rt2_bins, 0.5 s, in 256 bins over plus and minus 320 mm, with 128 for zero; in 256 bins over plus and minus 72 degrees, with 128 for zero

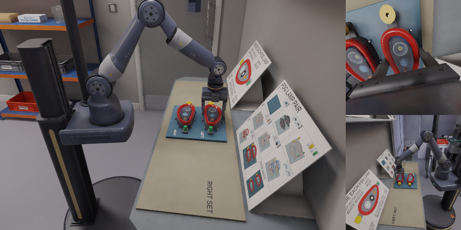R 556 -24 62, 1 -1 -100, 99 -13 1, 82. Base. Camera 307 -953 625, 6 85 -52, 100 -7 -1

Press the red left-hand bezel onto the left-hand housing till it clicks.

0 128 128 126 128 128 128 33 128 128 128
